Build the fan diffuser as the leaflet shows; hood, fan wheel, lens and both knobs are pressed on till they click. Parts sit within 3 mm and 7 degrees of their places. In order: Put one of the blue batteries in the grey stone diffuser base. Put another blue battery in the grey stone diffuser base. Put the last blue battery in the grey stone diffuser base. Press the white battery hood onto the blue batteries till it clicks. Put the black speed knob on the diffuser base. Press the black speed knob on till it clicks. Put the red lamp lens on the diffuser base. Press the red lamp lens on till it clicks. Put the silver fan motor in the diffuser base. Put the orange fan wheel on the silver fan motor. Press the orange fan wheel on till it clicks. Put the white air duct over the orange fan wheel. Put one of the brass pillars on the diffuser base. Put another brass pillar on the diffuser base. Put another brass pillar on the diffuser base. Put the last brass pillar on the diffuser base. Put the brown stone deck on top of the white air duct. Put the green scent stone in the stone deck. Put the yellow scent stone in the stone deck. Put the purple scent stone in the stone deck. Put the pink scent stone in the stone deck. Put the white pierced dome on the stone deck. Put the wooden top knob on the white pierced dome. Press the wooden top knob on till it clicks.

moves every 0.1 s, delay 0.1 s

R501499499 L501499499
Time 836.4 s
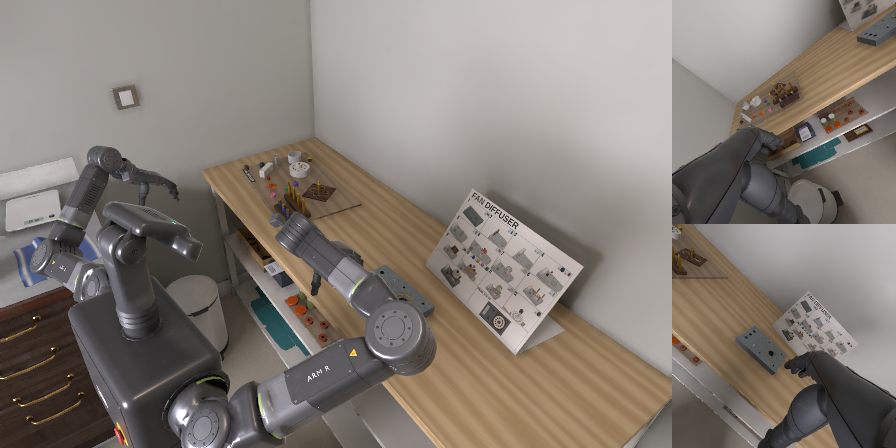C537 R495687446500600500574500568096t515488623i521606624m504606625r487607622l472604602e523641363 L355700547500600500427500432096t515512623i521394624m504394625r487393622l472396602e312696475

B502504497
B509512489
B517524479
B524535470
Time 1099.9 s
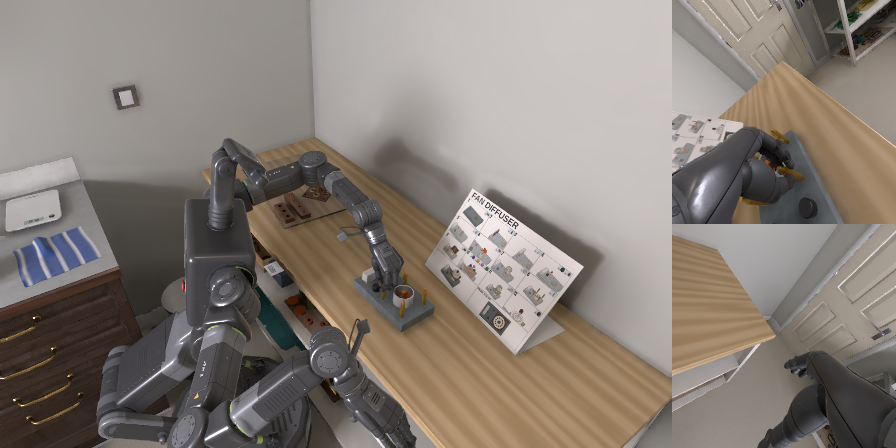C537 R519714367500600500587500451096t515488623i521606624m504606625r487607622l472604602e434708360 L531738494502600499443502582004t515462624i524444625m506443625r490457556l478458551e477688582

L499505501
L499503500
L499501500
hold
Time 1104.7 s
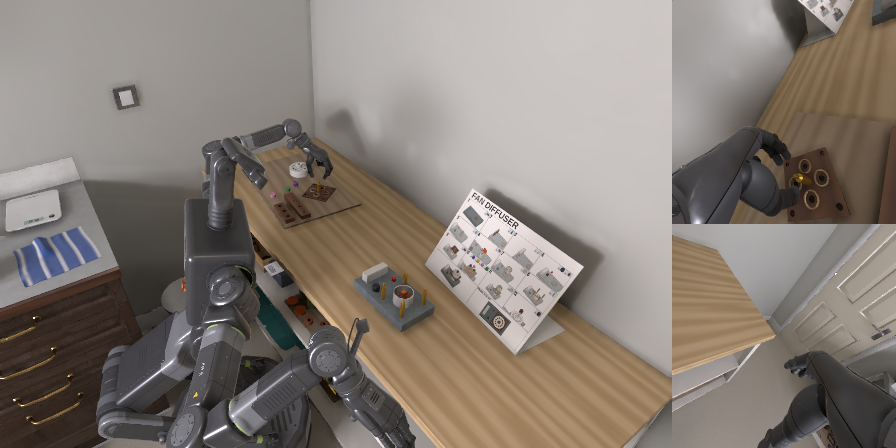C537 R518714367500600500587500451096t515488623i521606624m504606625r487607622l472604602e434708360 L477736653500600500401500514037t515479624i524428625m506427625r490460566l478461559e385701628

hold
L501500499
hold
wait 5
L499514500t500495500i500504500m500505500
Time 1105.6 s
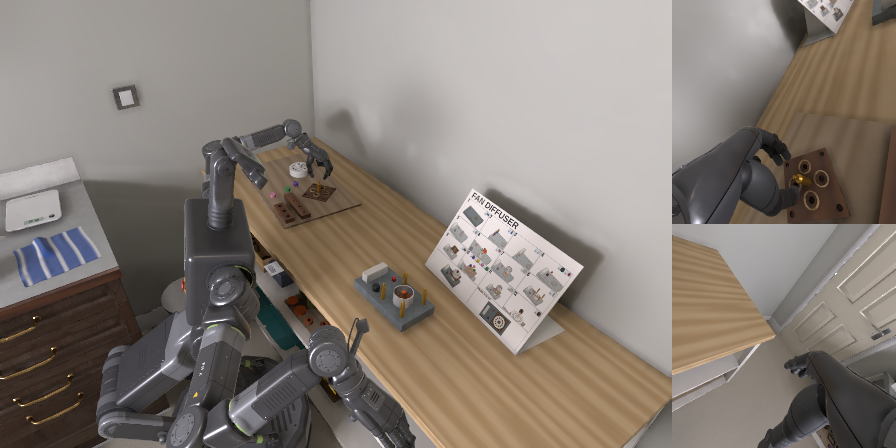C537 R518714367500600500587500451096t515488623i521606624m504606625r487607622l472604602e434708360 L477736652500600500401500514037t515479624i524428625m506427625r490460566l478461559e385701628

L499527500
L498529501t500495500i500504500
L499521501t500496500i500504500m500505500
L500511500t500496500i500504500m500505500
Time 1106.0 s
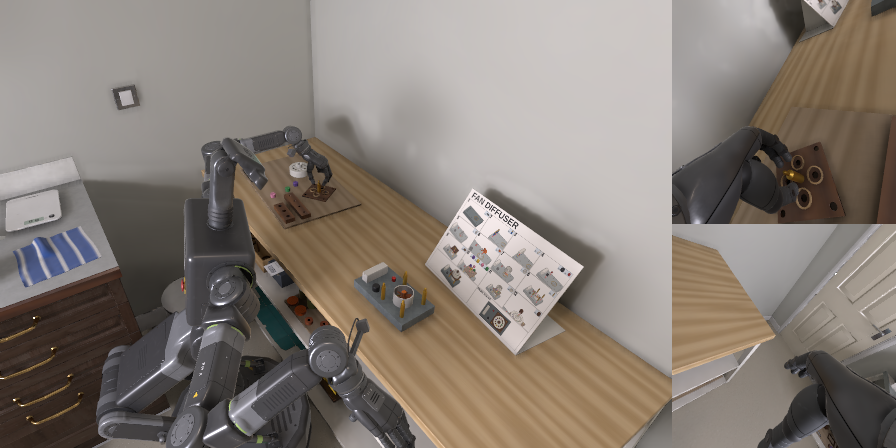C537 R518714367500600500587500451096t515488623i521606624m504606625r487607622l472604602e434708360 L477744652499600500401499514028t515475624i524431625m506432625r490460566l478461559e383701628

Lt500496500i500504500
Lt500496500i500504500m500505500
L500500500t500496500i500504500m500505500
Lt500496500i500504500
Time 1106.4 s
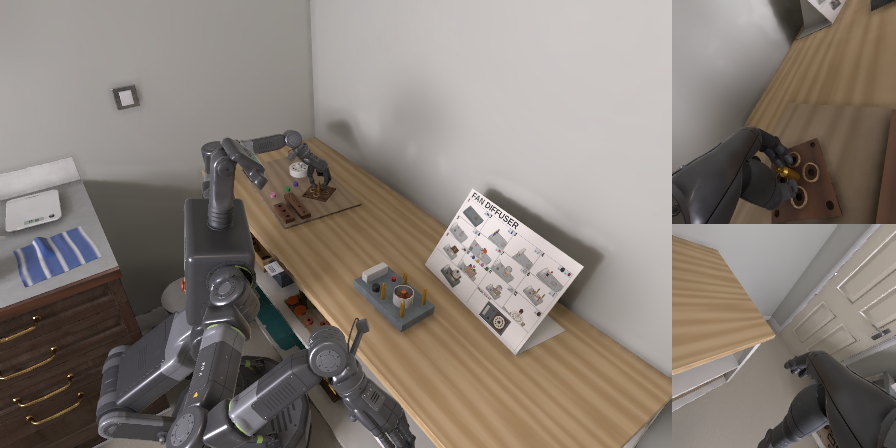C537 R518714367500600500587500451096t515488623i521606624m504606625r487607622l472604602e434708360 L477747652500600500401500514018t515470624i524436625m506437625r490460566l478461559e383701628

Lt500496500i500504500m500505500
Lt500496500i500504500m500505500
Lt500496500i500504500m500505500
Lt499500500i500504500m501500500
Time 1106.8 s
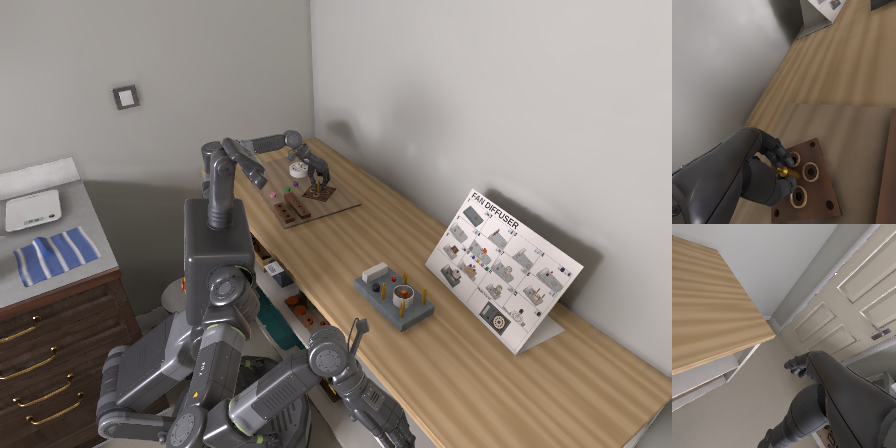C537 R518714367500600500587500451096t515488623i521606624m504606625r487607622l472604602e434708360 L477747652500600500401500514009t515466625i524441625m506442626r490460566l478461559e383701628

Li500505500
L500499500t500496499i499501500m500503499
L500497500t501490497i499502499m499506498r500500498l501500499
L500494500t502487496i499502498m499507497r500500497l501500497
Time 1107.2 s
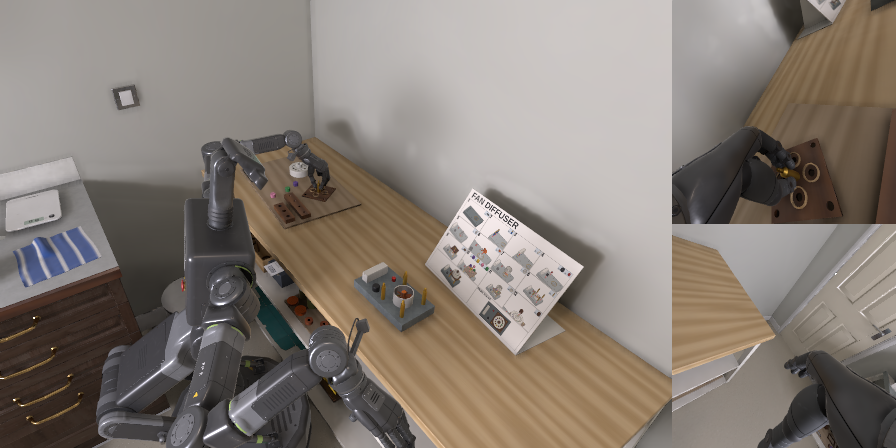C537 R518714367500600500587500451096t515488623i521606624m504606625r487607622l472604602e434708360 L477747652500600500401500514008t515466625i524444626m506443626r490460566l478461559e383701628

L501490498i499504498
L505481491t501489497i499505498m500507497r500500497l501500497
L509474480500502499500t500490497r500500497l501499497
L516477463500504500500t500488496i499506498
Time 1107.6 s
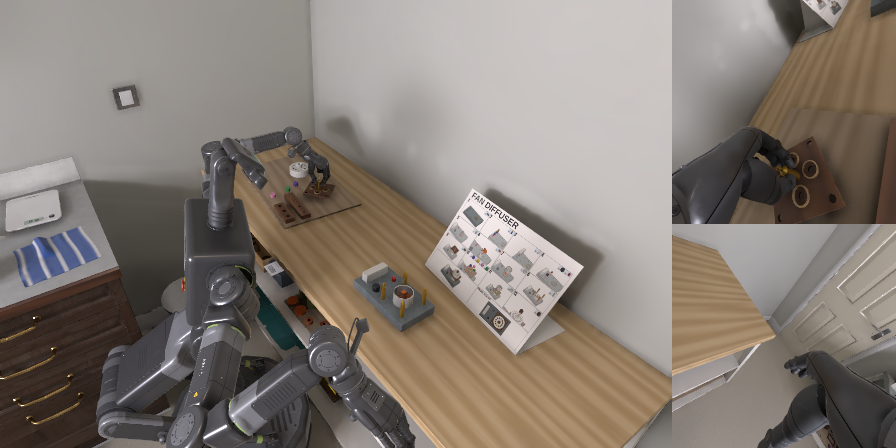C537 R518713367500600500587500451096t515488623i521606624m504606625r487607622l472604602e434708360 L478742650500600500401500514005t516464624i524443625m506444626r490460562l479461556e383701628

L521486450500505500500t500487496m500507497r500500497l500500498
L525491443500505500500t500485495i498507497m500508496l500500498
L525492442499505500500i498507498r500499497l500500498
L524492443499506500500t500486495l500499498
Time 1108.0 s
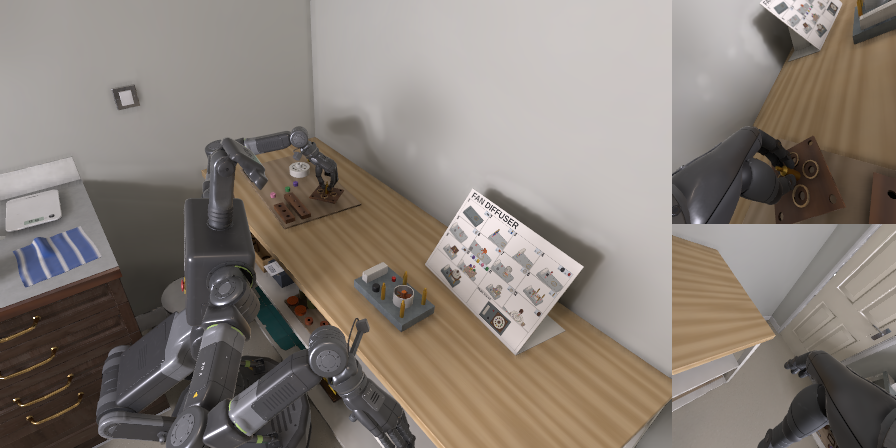C537 R518714367500600500587500451096t515488623i521606624m504606625r487607622l472604602e434708360 L487736629500600500402500521005t516464624i524443625m507444626r490460559l479460553e387700629

L523492444500506500500
L524492443500506500500e531487503
L524492442500506500500r499499499l500499499e535483501
L524491443500505500500e538485499
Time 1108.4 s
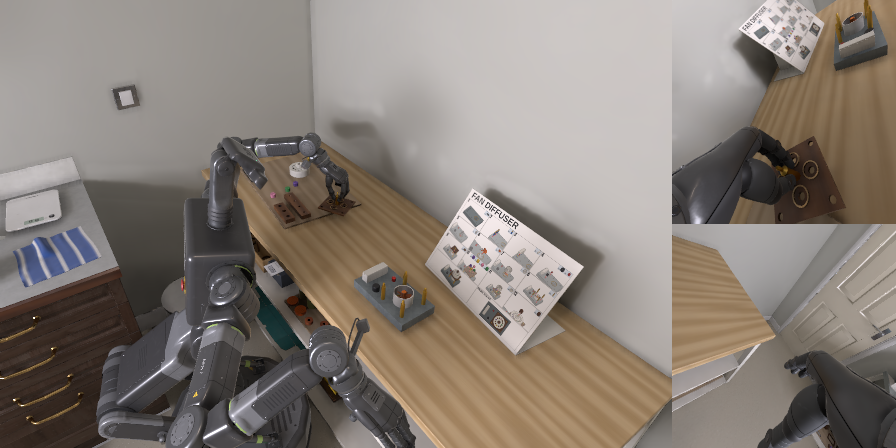C537 R518713367500600500587500451096t515488623i521606624m504606625r487607622l472604602e433708360 L498733605500600500404500529005t516464624i524443625m507444626r490459557l479460552e399698630

L523493443499505500500e541490497
L524491444499506499500r500498499e542487494
L524492444500506499500
L523492444500505500500
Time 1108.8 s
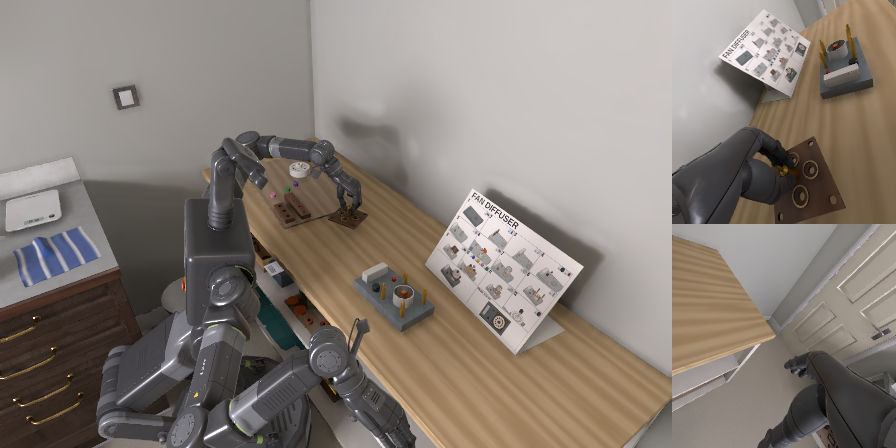C537 R519714367500600500587500451096t515488623i521606624m504606625r487607622l472604602e434708360 L508730581500600500407500537005t516464624i524443625m507444626r490458556l478459551e416692629

L523492443499505500500
L523491444499506500500e547485479
L524491444500506499500
L523491444500505499500
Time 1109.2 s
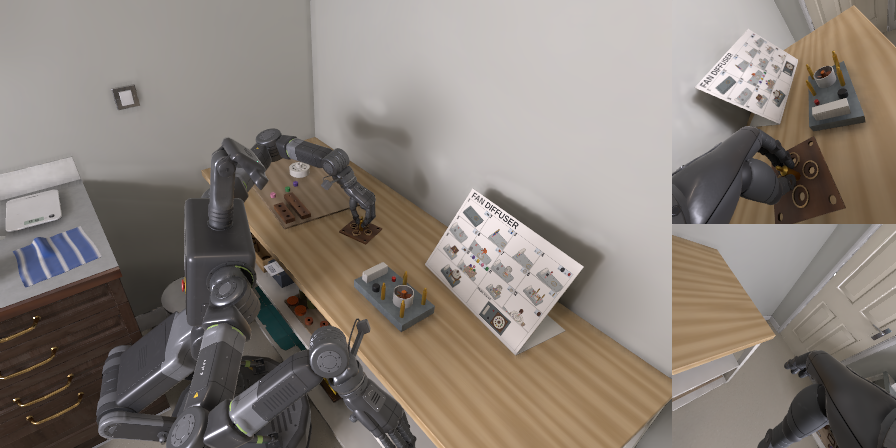C537 R519714367500600500587500451096t515488623i521606624m504606625r487607622l472604602e434708360 L518727556499600500410499544005t516464624i524443625m507444626r490457556l478459551e437687622

L523491443500505499500
L523492444500506500500e542488463
L523492445499506500500
L522491444499506499500
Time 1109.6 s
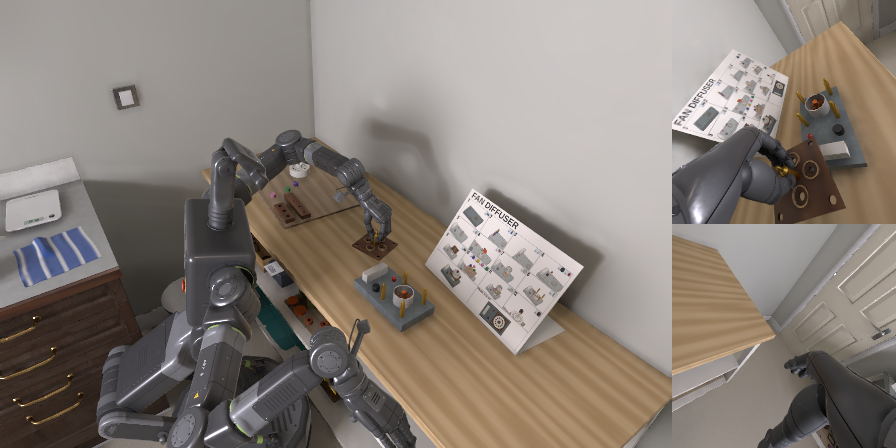C537 R519714367500600500587500451096t515488623i521606624m504606625r487607622l472604602e434708360 L529723532499600501414499552005t516464624i524443625m507444626r490457556l478459551e457682608

L522491444500505499500
L523491444500505499500e533494448
L523491444499506499500e529495446
L522492446499506499500e524497446
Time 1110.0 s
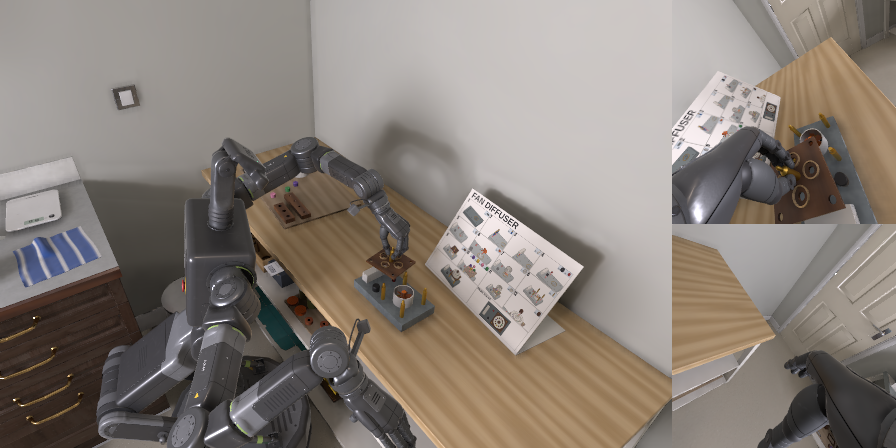C537 R519714367500600500587500451096t515488623i521606624m504606625r487607622l472604602e434708360 L539720508500600500419499559005t516464624i524443625m507444626r490457556l478459551e472679588

L519494452500505499500
L512505469
L505515487
L501513498499500499500
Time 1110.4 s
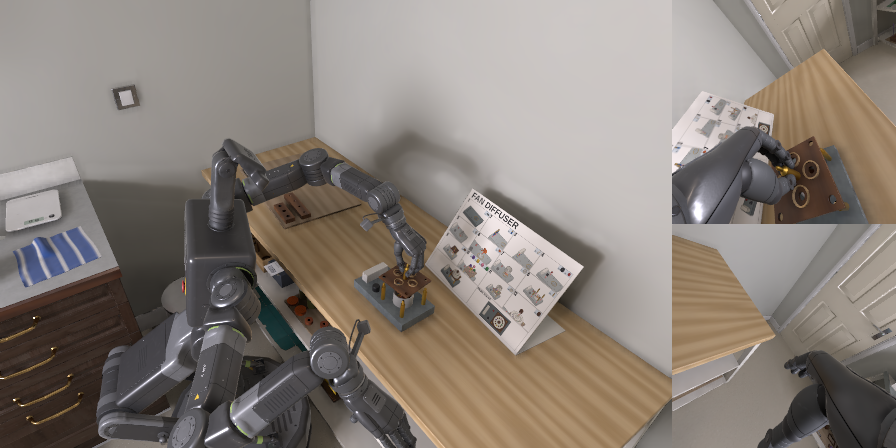C537 R519714367500600500587500451096t515488623i521606624m504606625r487607622l472604602e434708360 L547721490500600501422499563005t516464624i524443625m507444626r490457556l478459551e480679569

L499504501t499486495m499508496l500499500
hold
hold
hold
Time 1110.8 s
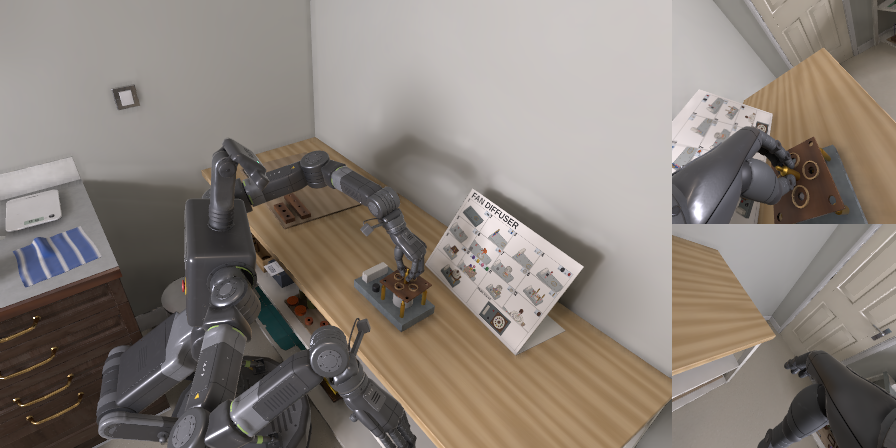C537 R519714367500600500587500451096t515488623i521606624m504606625r487607622l472604602e434708360 L547724490500600500423500563005t516464624i524443625m506444626r490457556l478458551e481681569

hold
L498498502
hold
hold
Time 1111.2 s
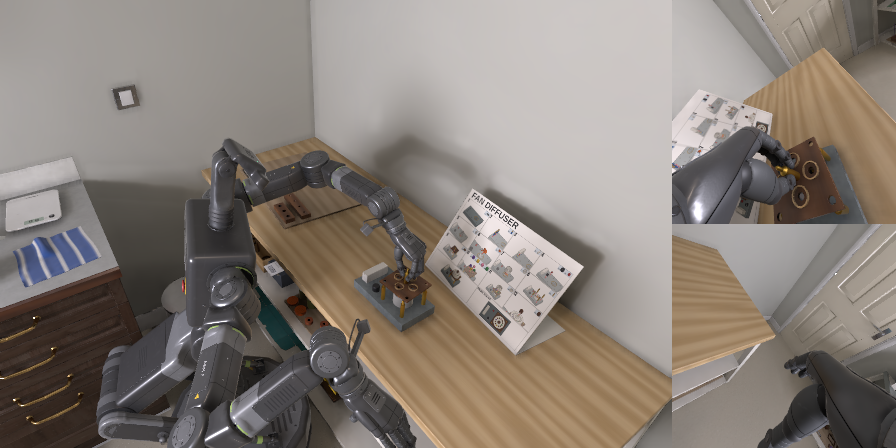C537 R519714367500600500587500451096t515488623i521606624m504606625r487607622l472604602e434708360 L547724490500600500423500563005t516464624i524443625m506444626r490457556l478458551e481681569

hold
hold
L498499501
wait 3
L498499501500502499500
L498499501499505498500
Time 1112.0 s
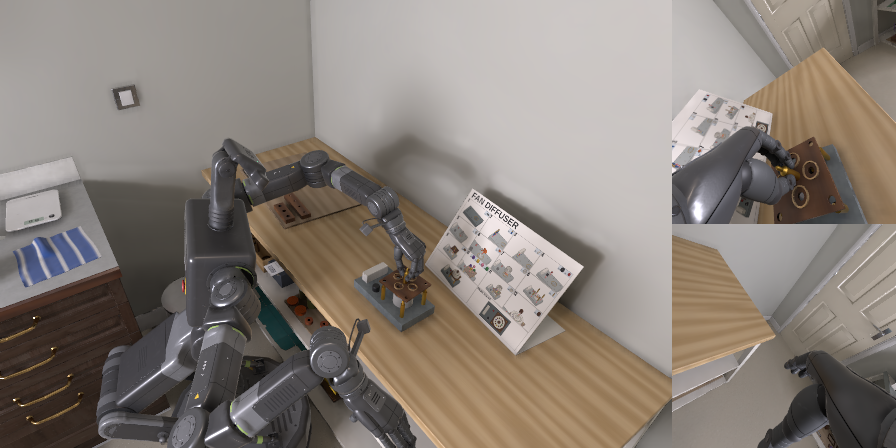C537 R519714367500600500587500451096t515488623i521606624m504606625r487607622l472604602e434708360 L547724491500600500423500563005t516464624i524443625m506444626r490457556l478458551e480681569

L498499502499506498500
L498499502499505498500
L498501501499504498500
L498503501499503498500
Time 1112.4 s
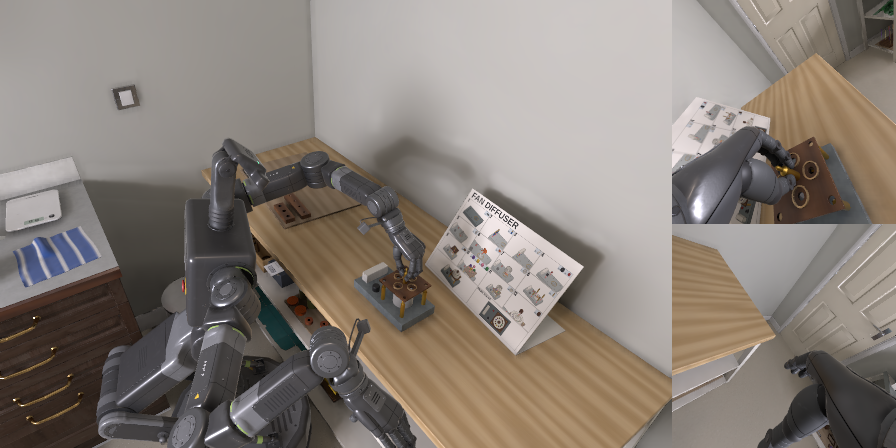C537 R519714367500600500587500451096t515488623i521606624m504606625r487607622l472604602e434708360 L546724491503600499428503569005t516464624i524443625m506444626r490457556l478458551e480683571

L498504501500502499500
L498503501
L499501501
hold
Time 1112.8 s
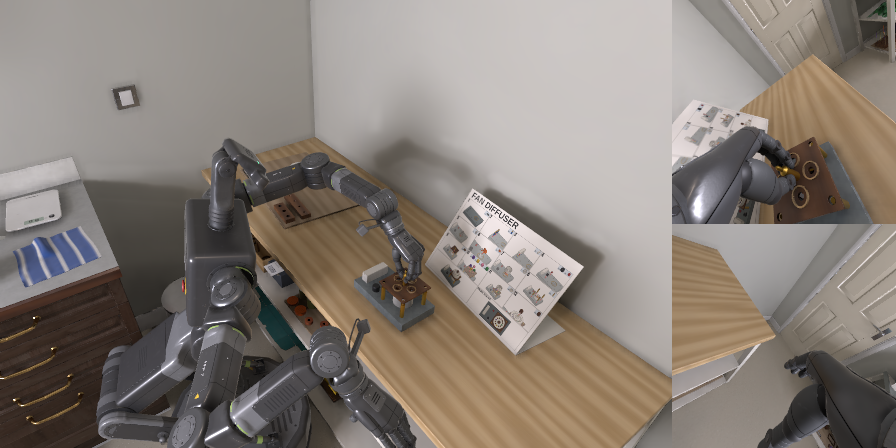C537 R519714367500600500587500451096t515488623i521606624m504606625r487607622l472604602e434708360 L546726491504600498430504571005t516464624i524443625m506444626r490457556l478458551e480685572

hold
L497499501
L497499500
L498499499
L500499499t499487496i499507497
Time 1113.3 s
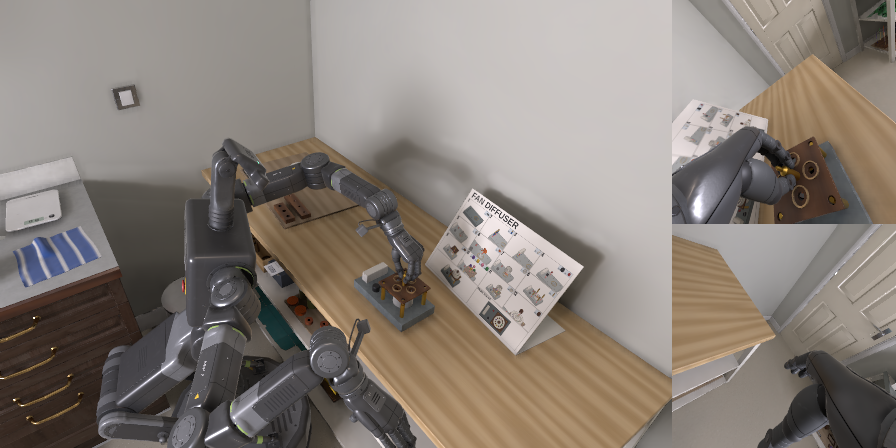C537 R519714367500600500587500451096t515488623i521606624m504606625r487607622l472604602e434708360 L546726491504600498430504571005t516464624i524443625m506444626r490457556l478458551e480685573

L501500500
L500501501
L498501501
hold
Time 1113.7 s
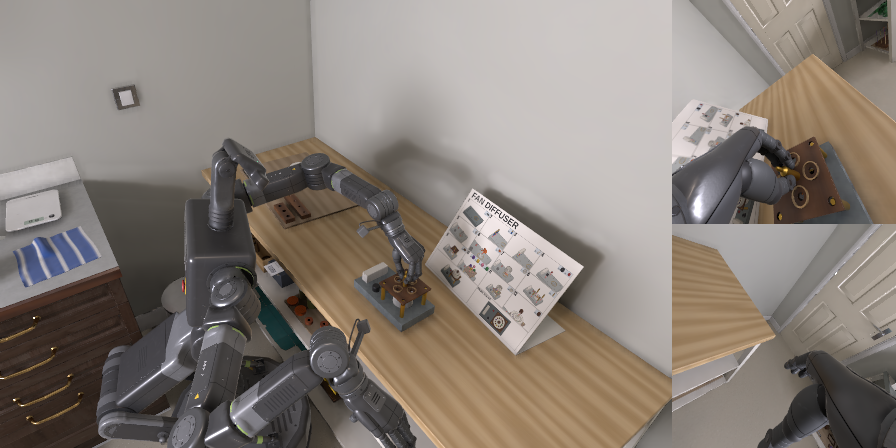C537 R519714367500600500587500451096t515488623i521606624m504606625r487607622l472604602e434708360 L546727491504600498430504571005t515464625i524444625m506444626r490457556l478458551e481685572

L498499501
hold
hold
L499501501
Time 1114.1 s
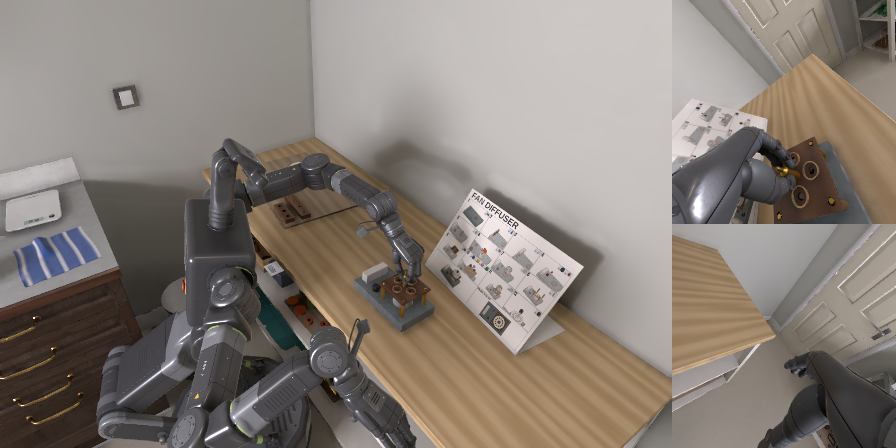C537 R519714367500600500587500451096t515488623i521606624m504606625r487607622l472604602e434708360 L546727491504600498430504571005t515464625i524444625m506444626r490457556l478458551e481686572

L499504501
L499504501
L499503501
hold
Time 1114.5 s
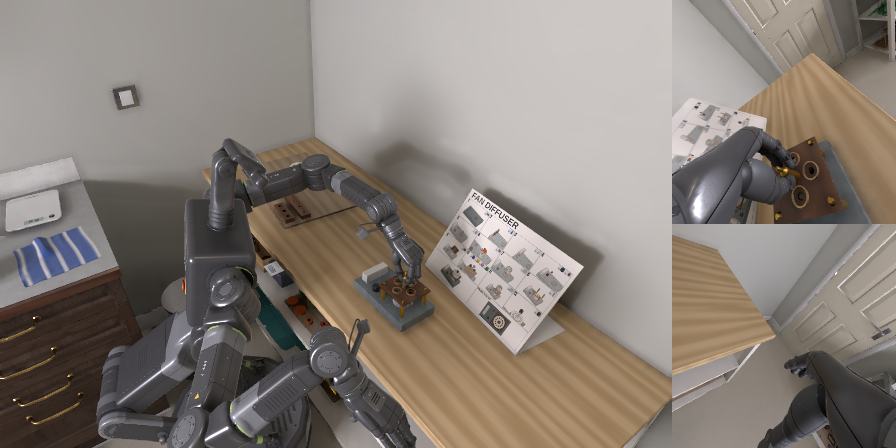C537 R519714367500600500587500451096t515488623i521606624m504606625r487607622l472604602e434708360 L546729491504600498430504571005t515464625i524444625m506444626r490457556l478458551e481686572

hold
Lt500490497i499504499m499506498
L499498500t500496499i500501499m500502499
Lt500501500i500499500m500499500
Lt500501500i500499500
Lt500502500i500498500m500498500
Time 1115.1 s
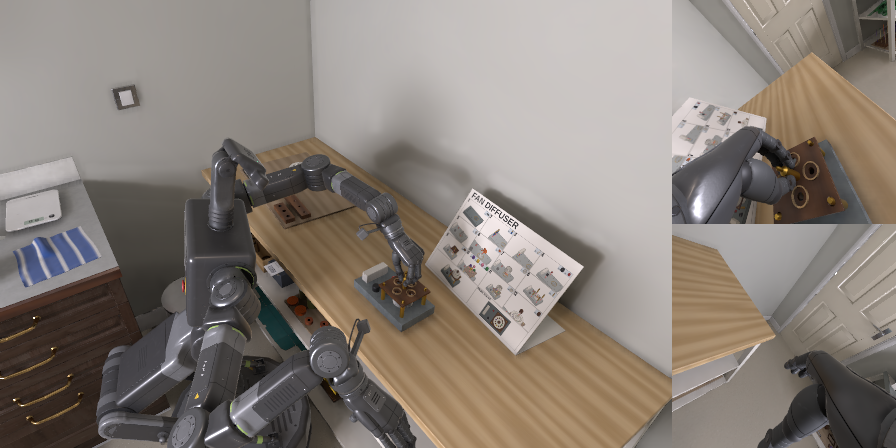C537 R519714367500600500587500451096t515488623i521606624m504606625r487607622l472604602e434708360 L546729491504600498430504571007t515465625i525443625m506443626r490457556l478458551e481687572

Lt500502500i500498500m500498500
L498497501t500505500i500494500m500493500r500501501l500501501
L499495501t500510499i500489500m500488499r500500503l500500503
L500491501501500502500t500514499i499484500m500485499r500501504l500501504
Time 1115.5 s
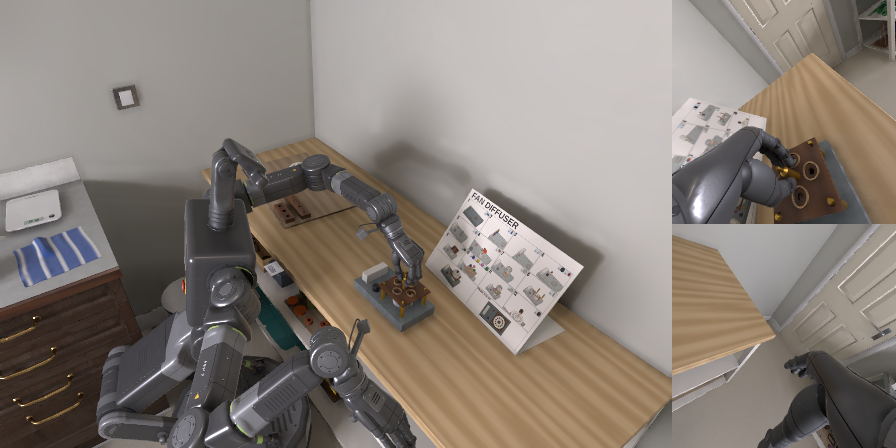C537 R519714367500600500587500451096t515488623i521606624m504606625r487607622l472604602e434708360 L546729491504600498430504571015t515469625i524439625m506438626r490457556l478458551e481687572

L499488500502500504500t500513500i499486501m500486500r500502507l501502506
L499484500501500504500i499491500e500489490
L498481502m500496500r500500503l500501502
L494475509r500500502l500500502
